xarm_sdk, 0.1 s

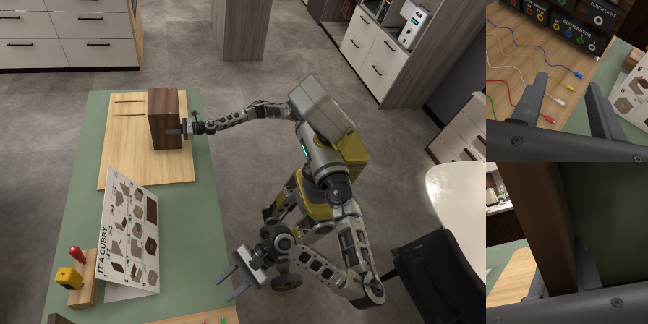R 648 -356 1011, 100 2 0, 2 -100 -1, 16. L 484 457 1199, 77 36 -53, 43 -90 0, 42. Base. Camera 558 673 2019, -19 -61 -77, -98 17 11
right.set_servo_cartesian([647.8, -355.6, 1011.3, -98.7, -89.1, -80.4])
right.set_gripper_position(122)
left.set_servo_cartesian([484.0, 457.4, 1199.4, -179.9, -58.1, 25.2])
left.set_gripper_position(323)
base.move(0.0, 0.0, 0.0)

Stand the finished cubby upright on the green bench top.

right.set_servo_cartesian([648.3, -373.5, 1030.2, -88.1, -82.9, -90.9])
right.set_gripper_position(0)
left.set_servo_cartesian([483.9, 456.8, 1199.7, -179.8, -58.2, 25.2])
base.move(0.1, 0.0, 0.0)
